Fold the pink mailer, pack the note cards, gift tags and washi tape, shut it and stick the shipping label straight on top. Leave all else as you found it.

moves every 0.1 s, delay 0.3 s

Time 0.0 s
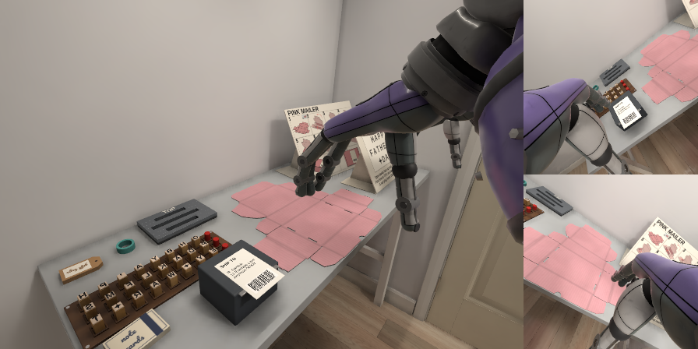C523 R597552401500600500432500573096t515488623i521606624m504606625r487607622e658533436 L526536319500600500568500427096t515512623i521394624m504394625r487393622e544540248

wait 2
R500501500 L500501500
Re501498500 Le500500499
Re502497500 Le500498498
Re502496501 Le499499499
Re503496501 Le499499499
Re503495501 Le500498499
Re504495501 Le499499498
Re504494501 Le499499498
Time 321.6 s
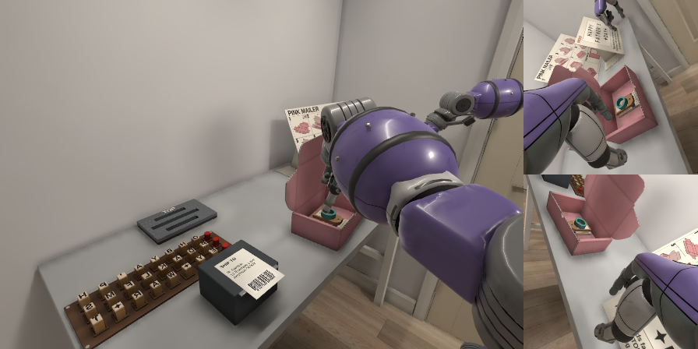C523 R620578458500600500400500505031t515515624i515579626m506543574r490540566e717518450 L536568378481597515456505411032t515485624i515421625m506456574r490460566e546533279

hold
R500500502501500500500e501505498
R500500505502499500500e502512496
R500501506502498500500e500517495
R498501506502497500500e498523494
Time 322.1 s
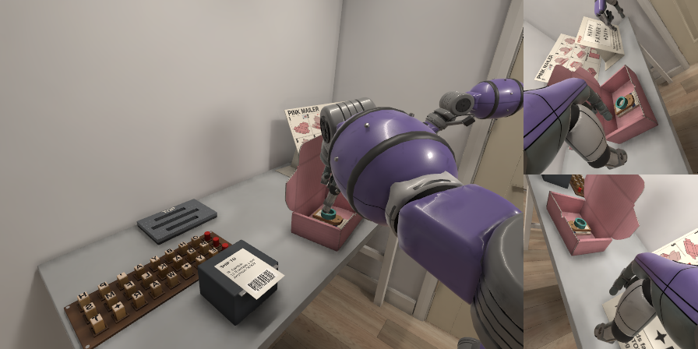C523 R620578459500600501400500505031t515515624i515579626m506543574r490540566e717519449 L536568378481597515456505411032t515485624i515421625m506456574r490460566e546533279

R495500506503495500500e494529494
R491501503503493501500e489534493
R486500500502490501500e483536494
R481498496502487502500e476537495
R475496491503485503500e468538496
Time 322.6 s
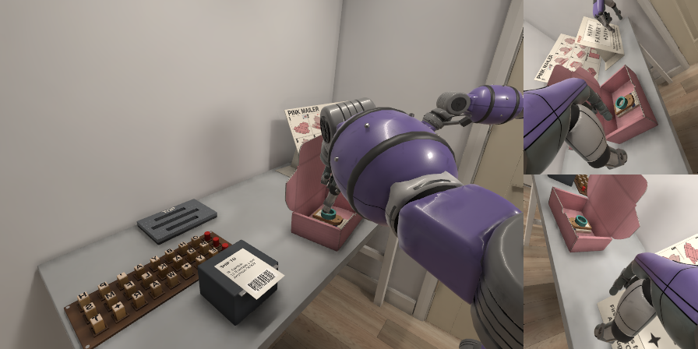C523 R617578461499600506400499495031t515515624i515579626m506543574r490540566e715533446 L536568378481597515456505411032t515485624i515421625m506456574r490460566e546533280

R469493486503482503500e460535498
R465489483504480503500e454529500
R464486481505479504500e453523500
R466483481505479504500e453517501
R468480480506479504500e454511501
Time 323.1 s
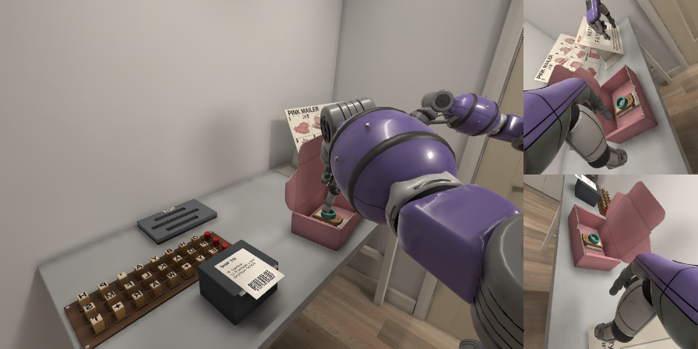C523 R603575456492599510406496466031t515515624i515579626m506543574r490540566e696552445 L536568378481597515456505410032t515485624i515421625m506456574r490460566e546533280

R472481481506481504500e459506500
R477483484505485504500e466503500
R483487488504489503500e474501500
R490491493503492501500e483500500
R496495497
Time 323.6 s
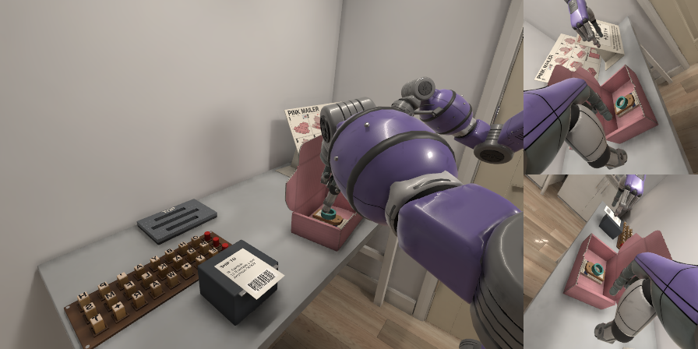C523 R585565446480597516426495433031t515515624i515579626m506543574r490540566e672557446 L536568378481597515456505411032t515485624i515421625m506456574r490460566e546533280

R499499499
hold
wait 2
Le504512504
Le508524508
Le510529511
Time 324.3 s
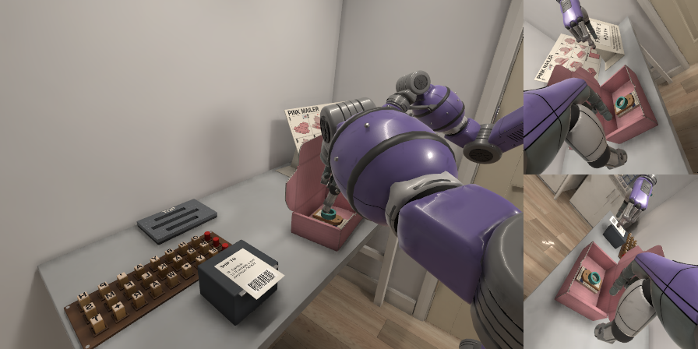C523 R583563445478596517430497429031t515515624i515579626m506543574r490540566e668557447 L536568378481597515456505411032t515485624i515421625m506456574r490460566e546533280

Le511529513
Le513530516
Le514530519
Le514528521
Le510519516
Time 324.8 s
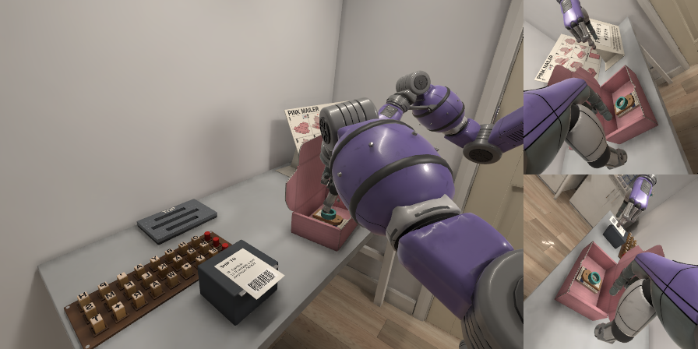C523 R583563445478596517430497429031t515515624i515579626m506543574r490540566e668557447 L536568378481597515456505411032t515485624i515421625m506456574r490460566e552548285

hold
hold
R495497500499494504500 L497495506504506501500
R489494501498488508500 L495490512507512502500
R487492502498486509500 L494488514509514502500
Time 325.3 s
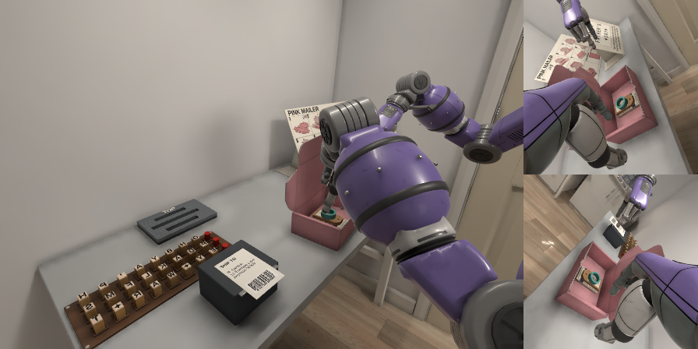C523 R583563445478596517430497429031t515515624i515579626m506543574r490540566e668557447 L536568378481597515456505411032t515485624i515421625m506456574r490460566e556556291

R487492503498486508500 L493488513509514502500
R488492502498486508500 L493488513509514503500
R488492502498486509500 L494489514509514503500
R487493502498485509500 L494489514509514502500
R487493502498486508500 L494489514508514502500
